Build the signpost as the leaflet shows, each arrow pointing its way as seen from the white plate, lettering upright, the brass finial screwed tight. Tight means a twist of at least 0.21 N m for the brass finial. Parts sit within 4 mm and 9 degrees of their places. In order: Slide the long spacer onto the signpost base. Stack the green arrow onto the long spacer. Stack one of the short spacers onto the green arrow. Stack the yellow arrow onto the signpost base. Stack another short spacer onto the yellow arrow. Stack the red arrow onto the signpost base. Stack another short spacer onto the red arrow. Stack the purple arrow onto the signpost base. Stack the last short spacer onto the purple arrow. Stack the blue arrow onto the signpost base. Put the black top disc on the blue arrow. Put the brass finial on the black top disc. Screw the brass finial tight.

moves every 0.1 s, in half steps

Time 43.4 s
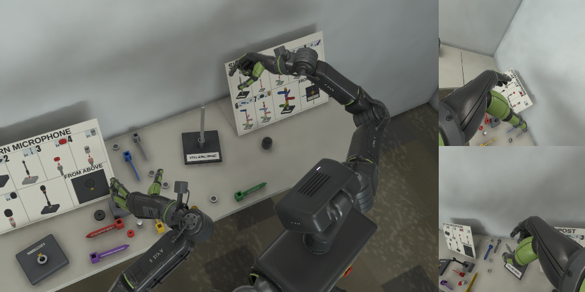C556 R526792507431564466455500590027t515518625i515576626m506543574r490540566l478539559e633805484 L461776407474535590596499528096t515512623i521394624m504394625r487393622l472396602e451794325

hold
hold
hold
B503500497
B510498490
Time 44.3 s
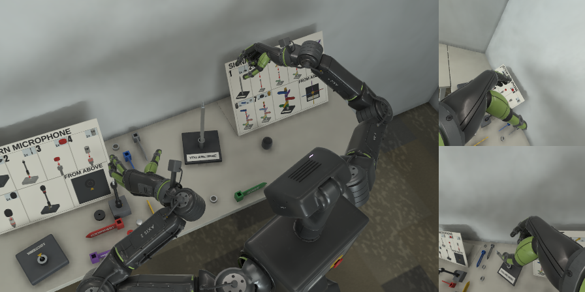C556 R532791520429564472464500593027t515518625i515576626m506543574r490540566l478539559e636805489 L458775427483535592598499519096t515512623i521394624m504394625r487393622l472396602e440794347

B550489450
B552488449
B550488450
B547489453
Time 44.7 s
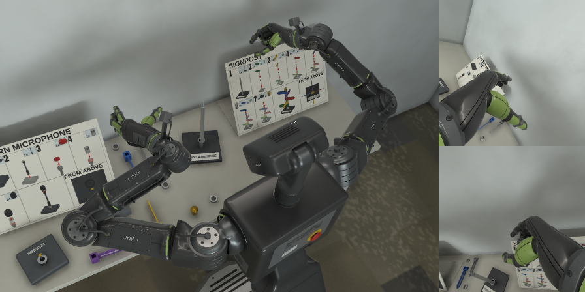C556 R544792546425564483479500598027t515518625i515576626m506543574r490540566l478539559e642805497 L456776465497536593600498504096t515512623i521394624m504394625r487393622l472396602e427794387

B541490459
B534492466
B524495475
B514497486
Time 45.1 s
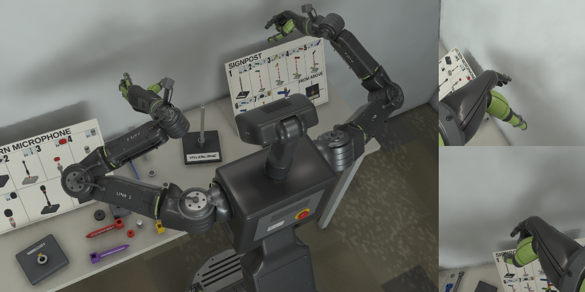C556 R556792562424564491489500599027t515518625i515576626m506543574r490540566l478539559e649804502 L460776491507536593600499493096t515512623i521394624m504394625r487393622l472396602e422794416

hold
hold
hold
hold
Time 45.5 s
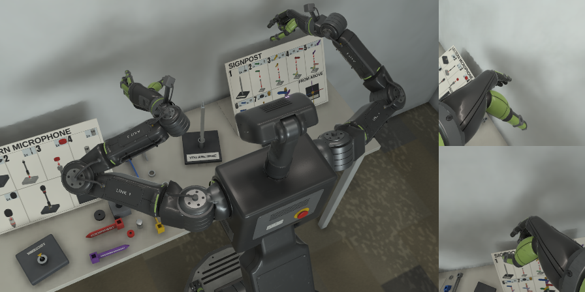C556 R557791561424564492490500599027t515518625i515576626m506543574r490540566l478539559e649804503 L461775491508535593600499492096t515512623i521394624m504394625r487393622l472396602e422794418

hold
hold
hold
hold
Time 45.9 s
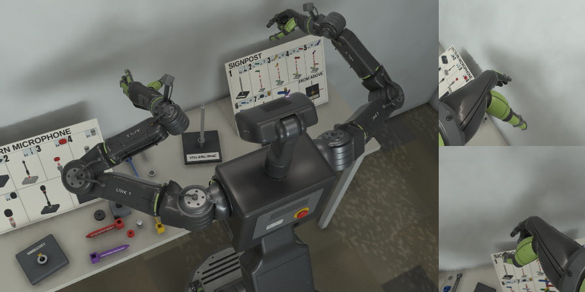C556 R557792562424564492490500599027t515518625i515576626m506543574r490540566l478539559e648805503 L460776492508536593600499492096t515512623i521394624m504394625r487393622l472396602e422794419

hold
hold
hold
Li501500500r500505501
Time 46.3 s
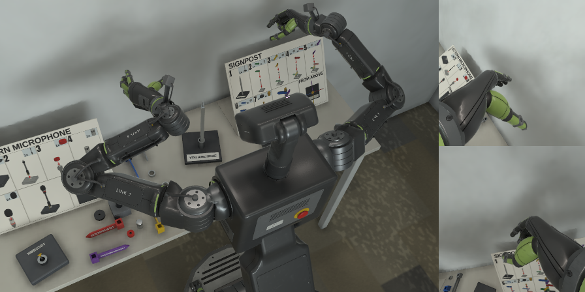C556 R557792562424564492490500599027t515518625i515576626m506543574r490540566l478539559e648805503 L460775492508535593600499492096t515512623i521394624m504394625r487393622l472396602e422794419

Lm501500500r500528499l501515506
Li502500500m502500500r501560478l505546502
Lr502558452l507563477
Lr504532448l506546454
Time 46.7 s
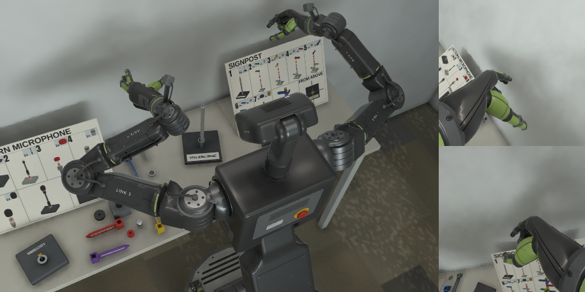C556 R557792562424564492490500599027t515518625i515576626m506543574r490540566l478539559e648805503 L460776492508535593600499492096t515512623i523395624m506394625r488453599l475444603e422794419

Lr502507468l503517460
Lr500500489l501501482
Ll500498495
L500500500500504500500t500491501i500512501m500509500r500500499l501499496
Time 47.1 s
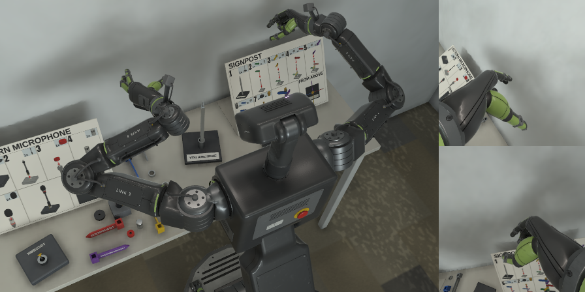C556 R557792562424564492490500599027t515518625i515576626m506543574r490540566l478539559e648805503 L460776492508535593600499492096t515512623i523394624m506394625r490460567l478461563e422794419

L501500506498512500500t500488501i500515501m500512500
L503502514494522501500t500486501i501513500m500512500
L509506521488536503500t500488500i501511500m500512500
L514512524487548505500t500487500i500512500m500512500
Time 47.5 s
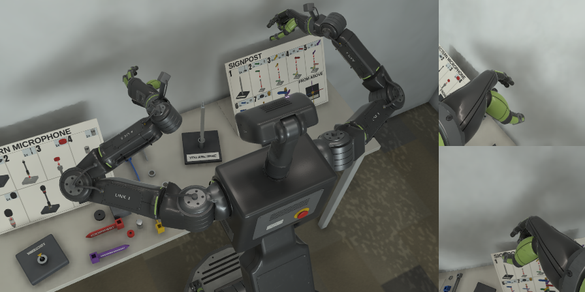C556 R557792562424564492490500599027t515518625i515576626m506543574r490540566l478539559e648805503 L462777495523540589597499475072t515497624i524412625m506409625r490460566l479461560e421796413

L520518524487558505500t500488500i500511500m500512500
L527522518487562507500t500495500i500505500m500510500
L531526509488562509500t500497500i500503500m500505500
L534528505490562510500t500497500m500503500e499512476
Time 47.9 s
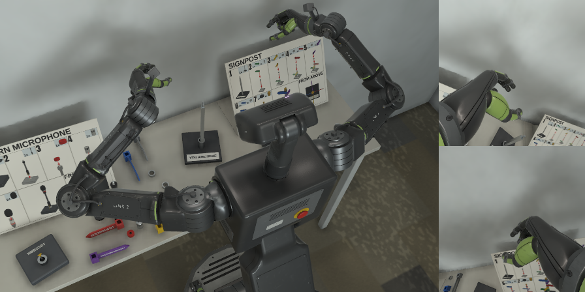C556 R557792562424564492490500599027t515518625i515576626m506543574r490540566l478539559e648805503 L469783499556551565576498435050t515487624i524422625m506422625r490460566l479461560e419801404

L537530500492560512500
L540532495492560512500t500494499i500504499m500504499r500500499l500500499
L543536492492560512500t500499500i500501500m501501500r500500499l500501500
L545538490495560513500i500499500r500499500
